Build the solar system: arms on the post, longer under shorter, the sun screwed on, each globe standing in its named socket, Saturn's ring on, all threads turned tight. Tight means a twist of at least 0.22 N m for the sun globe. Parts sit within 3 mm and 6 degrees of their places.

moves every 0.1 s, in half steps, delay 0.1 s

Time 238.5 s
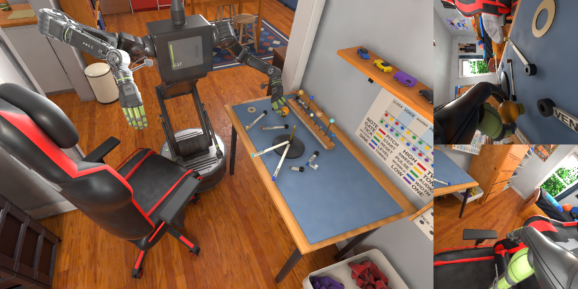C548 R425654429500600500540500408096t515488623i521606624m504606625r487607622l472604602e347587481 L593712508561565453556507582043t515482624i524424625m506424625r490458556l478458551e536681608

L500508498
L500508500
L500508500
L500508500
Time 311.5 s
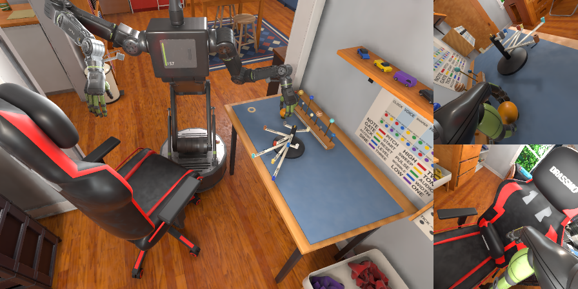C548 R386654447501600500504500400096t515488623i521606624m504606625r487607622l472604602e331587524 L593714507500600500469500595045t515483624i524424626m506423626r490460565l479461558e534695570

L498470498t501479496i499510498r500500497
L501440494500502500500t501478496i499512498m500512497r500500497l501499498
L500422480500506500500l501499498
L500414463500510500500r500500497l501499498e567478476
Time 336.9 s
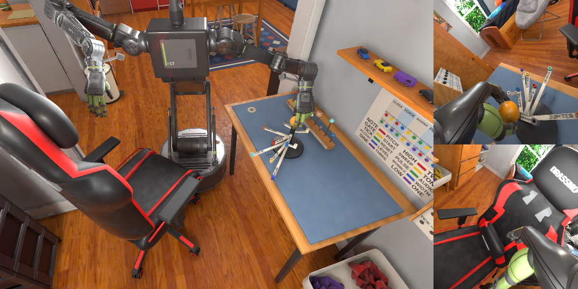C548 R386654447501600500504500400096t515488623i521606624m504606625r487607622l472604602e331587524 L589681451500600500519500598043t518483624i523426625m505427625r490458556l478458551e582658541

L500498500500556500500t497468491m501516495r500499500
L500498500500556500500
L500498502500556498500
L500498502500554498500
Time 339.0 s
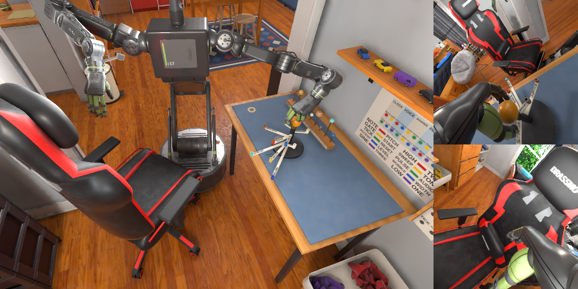C548 R386654447501600500504500400096t515488623i521606624m504606625r487607622l472604602e331587524 L589681451500600500592500540053t516489625i524420625m506421626r490457556l478458551e584648523

L498498500500474500500r500502507l500501504
L500496500498458500500t500501500l500501503
L498496502498448500500r500500503l501502503
L498496502500442500500r500500502l501502503e500508553
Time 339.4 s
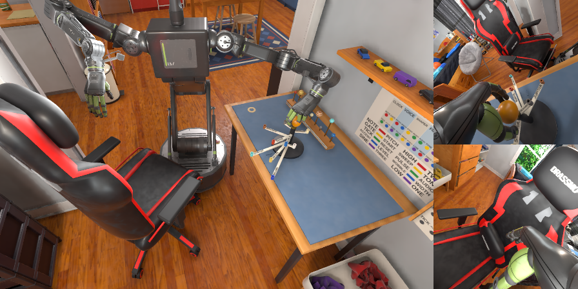C548 R386654446501600500504500400096t515488623i521606624m504606625r487607622l472604602e331587524 L590681451501600500580500560058t515490625i524417625m506417625r490459563l478460555e586646532

L498498500500438500500r500500502
L498500500498434500500r500501502
L498498500498430500500l500499501
L500496500500426502500r500501501
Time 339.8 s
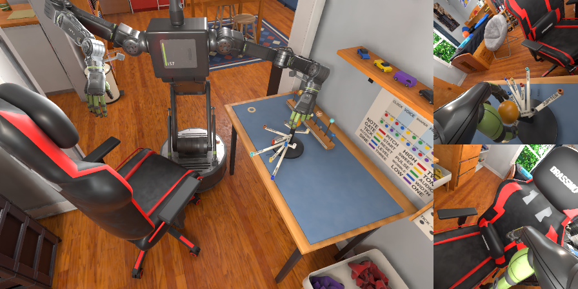C548 R386654447501600500504500400096t515488623i521606624m504606625r487607622l472604602e331587524 L589681451501600500542500591059t515490625i524417625m506417625r490459565l479462558e583654541

L498496500500424502500l500499501
L498498500500424500500
L498498500500426500500l500500501
L498498498500426500500
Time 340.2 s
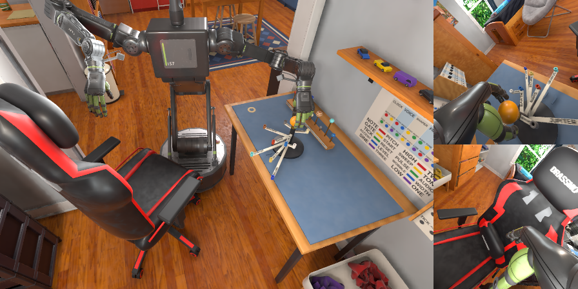C548 R386654447501600500504500400096t515488623i521606624m504606625r487607622l472604602e331587524 L589680451501600500486500599059t515490625i524417625m506417625r490460566l478461559e582658545

L498500498500428500500
L500498500498432500500
L500498500498438502500
L498498500500442502500
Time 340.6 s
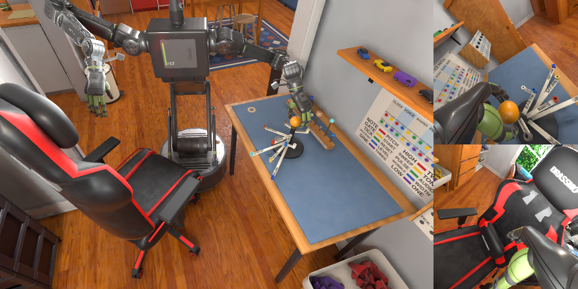C548 R386654447501600500504500400096t515488623i521606624m504606625r487607622l472604602e331587524 L589681451501600500437501578059t515490625i524417625m506417625r490460566l478461559e583655542

L498498498500448500500
L500498500500460500500e514458476
L500498500500478500500
hold
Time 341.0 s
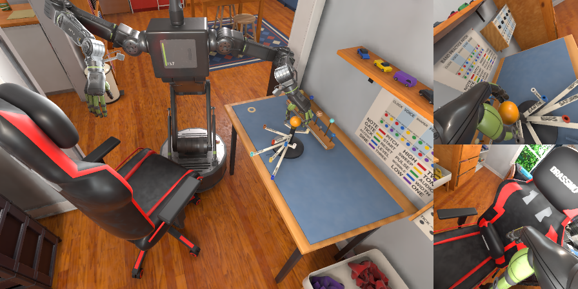C548 R386654447501600500504500400096t515488623i521606624m504606625r487607622l472604602e331587524 L590681451501600500415501552059t515490625i524417625m506417625r490460566l478461559e586647537

hold
hold
Lt500498500i500501500m500501500
Lt500489499i499506500m500505499r500499499l501500499
L500500502t500498500i500501500m500501500r500499500l501500500
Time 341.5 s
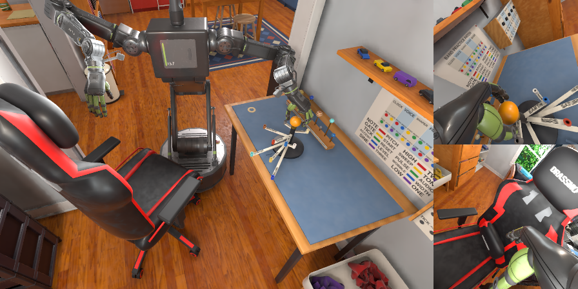C548 R386654447501600500504500400096t515488623i521606624m504606625r487607622l472604602e331587524 L589681451501600500414501551054t515487624i524418625m506418625r490460566l478461559e586647537

Lt500487498i499507499m500507499r500500498l501499499
L500498500t501482497i499509499m500509499r500500497l501500497
Lt502472493i499514498m500514497
Lt502472493i499512498r500500497l500500497
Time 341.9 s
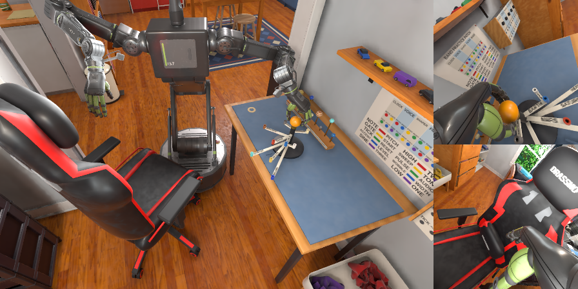C548 R386654447501600500504500400096t515488623i521606624m504606625r487607622l472604602e331587524 L589681451501600500414500551044t516482624i523423625m506424624r490460563l479461557e586648537

Lt502469492i499516498m500514497r500500497l500500498
L500496498500504500500l500500498
L500498498500516500500i499515497r500500497l500499498
L500498500500528500500t502468491l500499498
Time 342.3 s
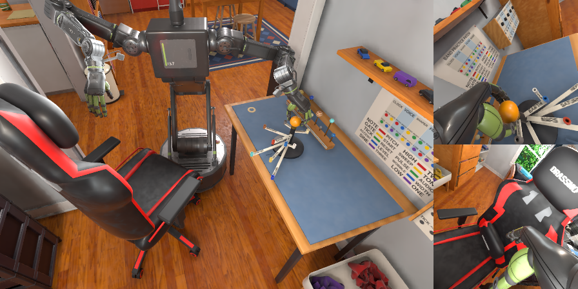C548 R386654447501600500504500400096t515488623i521606624m504606625r487607622l472604602e331587524 L589681451501600500417500556043t516483624i523425625m506425625r490460560l479461554e585649538

L500498500500538500500r500499497l500499498
L498498500500546500500
L498498500500550500500
L498498500500554500500r500499499l500499499
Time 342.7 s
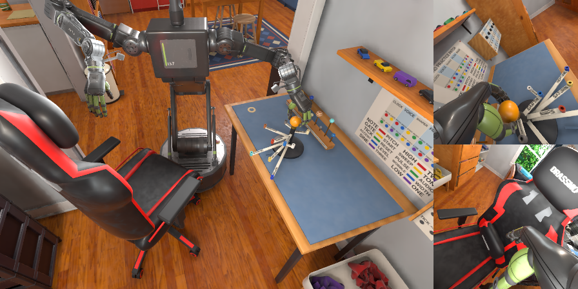C548 R386654447501600500504500400096t515488623i521606624m504606625r487607622l472604602e331587524 L589681451500600500439500579043t517482624i524424625m506425625r490459557l478460552e583655543

L498498500500556500500
L498498500500556498500
L498498500500554498500t500469491m500513496r499499499l500499499
L498498500502554500500
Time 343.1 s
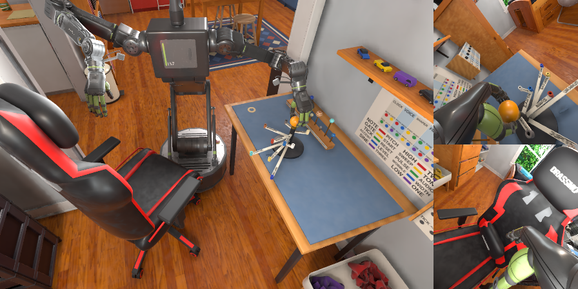C548 R386654447501600500504500400096t515488623i521606624m504606625r487607622l472604602e331587524 L590681451501600500477500597043t517482624i523424625m506425625r490458557l478458551e582658545

L498498500502556500500
L498498500500556500500
L498498500500556498500
L498498500500550498500
